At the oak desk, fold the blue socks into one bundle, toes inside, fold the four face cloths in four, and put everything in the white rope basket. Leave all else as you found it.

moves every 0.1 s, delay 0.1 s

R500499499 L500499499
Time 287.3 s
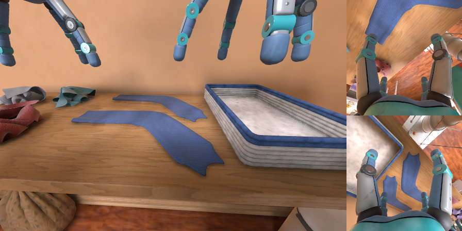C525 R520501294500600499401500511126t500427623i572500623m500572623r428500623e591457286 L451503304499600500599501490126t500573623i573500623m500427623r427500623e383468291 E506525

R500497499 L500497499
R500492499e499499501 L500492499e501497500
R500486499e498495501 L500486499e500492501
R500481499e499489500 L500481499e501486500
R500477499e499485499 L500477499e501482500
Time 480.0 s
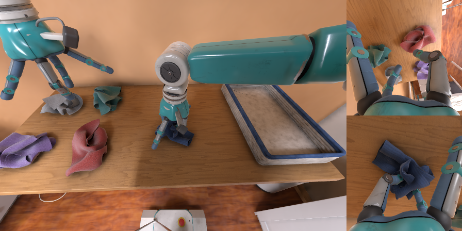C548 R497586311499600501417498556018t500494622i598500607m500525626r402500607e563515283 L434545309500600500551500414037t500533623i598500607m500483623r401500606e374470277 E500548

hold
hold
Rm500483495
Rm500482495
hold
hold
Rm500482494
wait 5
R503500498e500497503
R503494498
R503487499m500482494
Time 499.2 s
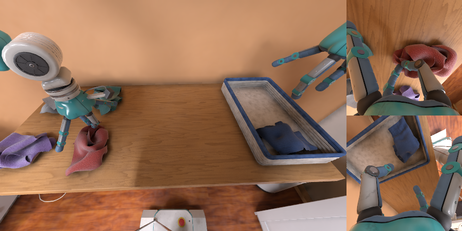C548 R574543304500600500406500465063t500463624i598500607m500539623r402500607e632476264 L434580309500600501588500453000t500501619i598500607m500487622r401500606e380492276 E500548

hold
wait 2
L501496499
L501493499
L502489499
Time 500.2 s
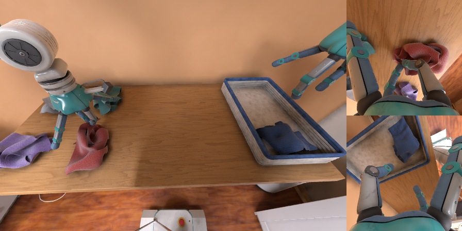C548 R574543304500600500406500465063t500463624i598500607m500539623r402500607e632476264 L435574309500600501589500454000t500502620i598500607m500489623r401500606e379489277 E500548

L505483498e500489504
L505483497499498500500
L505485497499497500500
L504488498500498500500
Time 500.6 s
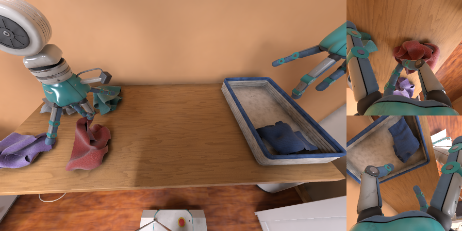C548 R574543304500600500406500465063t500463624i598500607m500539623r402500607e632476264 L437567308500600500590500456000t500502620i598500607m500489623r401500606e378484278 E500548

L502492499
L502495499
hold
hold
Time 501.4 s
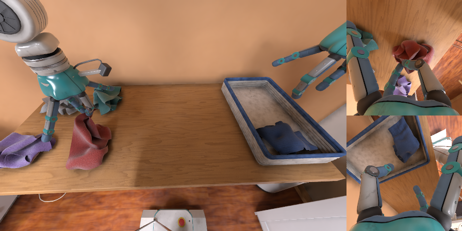C548 R574543304500600500406500465063t500463624i598500607m500539623r402500607e632476264 L439562308500600500592500461000t500502620i598500607m500489623r401500606e379482279 E500548

L505479500500488500500
L507476499500486500500
L507474499500485500500
L508473500500484500500
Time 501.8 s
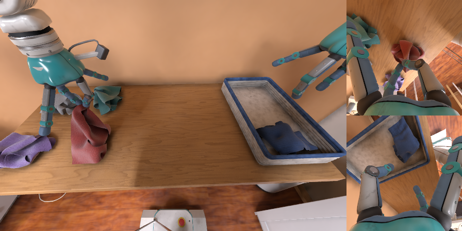C548 R574543304500600500406500465063t500463624i598500607m500539623r402500607e632476264 L441554308500600500598500478000t500502620i598500607m500489623r401500606e378479279 E500548

L509474500500484500500
L509475500499484500500
L509476500499484500500
L510477501500485500500
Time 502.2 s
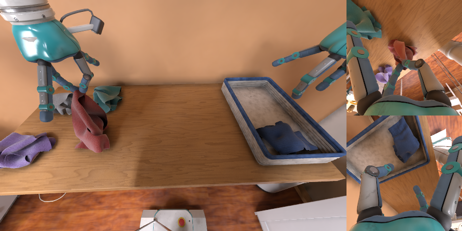C548 R574543304500600500406500465063t500463624i598500607m500539623r402500607e632476264 L446542308500600500600500506000t500502620i598500607m500489623r401500606e380474282 E500548

L510478500500485501500
L510479500500484500500
L511480501500484500500
L511480502500484500500
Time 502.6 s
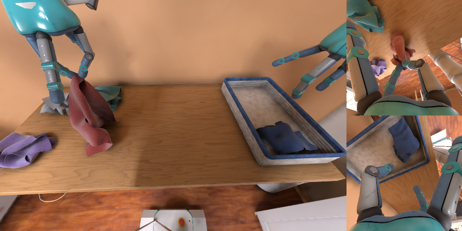C548 R574543304500600500406500465063t500463624i598500607m500539623r402500607e632476264 L450534309500600500596500526000t500502620i598500607m500489623r401500606e382471283 E500548

L511480502500484500500
L511480501500484500500
L512481501500484500500
L512482502500484500500
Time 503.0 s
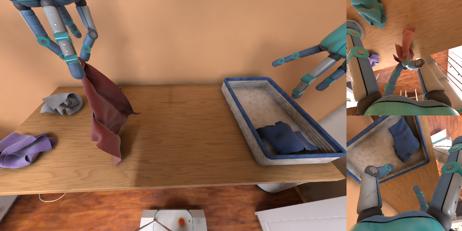C548 R574543304500600500406500465063t500463624i598500607m500539623r402500607e632476264 L455525310500600500585500552000t500502620i598500607m500489623r401500606e387467287 E500548

L512483502500485500500
L511482502500485500500
L511483501500484500500
L511483501500484500500
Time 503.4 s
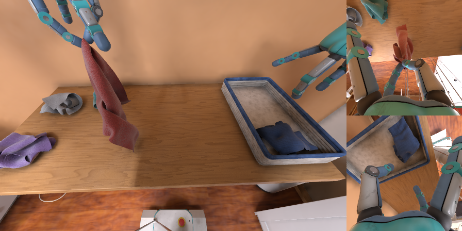C548 R574543304500600500406500465063t500463624i598500607m500539623r402500607e632476264 L460518311500600500573500568000t500502620i598500607m500489623r401500606e391465289 E500548

L511483502500484500500
L511483502500484500500
L511484501500484500500
L510485501500484500500
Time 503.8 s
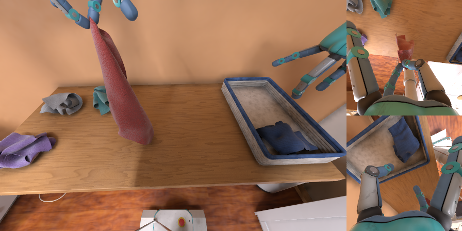C548 R574543304500600500406500465063t500463624i598500607m500539623r402500607e632476264 L465511312500600501554500584000t500502620i598500607m500489623r401500606e395461291 E500548

L510485501500484500500
L510484501500485500500
L511484501500485500500
L511485501500484500500
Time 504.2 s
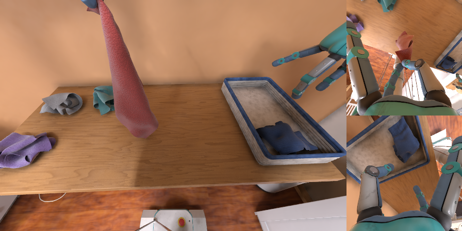C548 R574543304500600500406500465063t500463624i598500607m500539623r402500607e632476264 L469505313500600500532500595000t500502620i598500607m500489623r401500606e400458293 E500548

L510486501500484500500
L510486501500484500500
L510486501500484500500
L510486501500484500500
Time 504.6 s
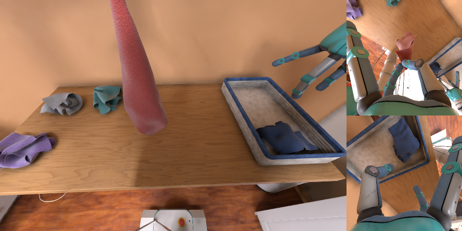C548 R574543304500600500406500465063t500463624i598500607m500539623r402500607e632476264 L474499314500600500505500600000t500503621i598500607m500489623r401500606e406453295 E500548

L510486501500484500500
L510486501500484500500
L509487501500485500500
L508489501500486500500
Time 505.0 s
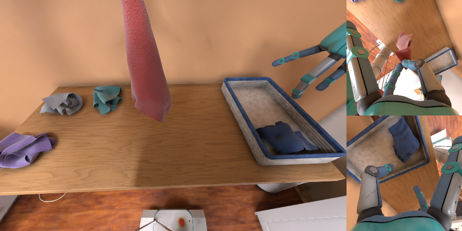C548 R574543304500600500406500465063t500463624i598500607m500539623r402500607e632476264 L478494315500600500484500599000t500503621i598500607m500490623r401500606e409450295 E500548

L507490501500488500500
L506492500500491500500
L504494499500493500500
L502496499500496500500
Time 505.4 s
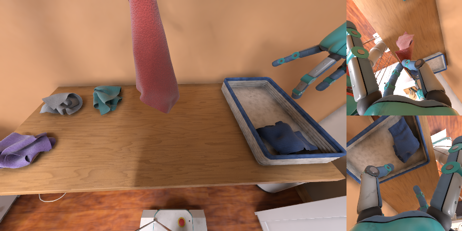C548 R574543304500600500406500465063t500463624i598500607m500539623r402500607e632476264 L481490316500600500467500594000t500503621i598500607m500490623r401500606e413447295 E500548

hold
hold
L500499499
hold
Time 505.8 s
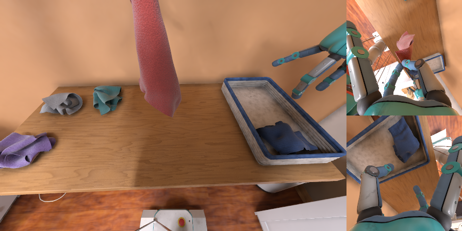C548 R574543304500600500406500465063t500463624i598500607m500539623r402500607e632476264 L481490316500600500465500594000t500503621i598500607m500490623r401500606e414447295 E500548

hold
hold
hold
hold
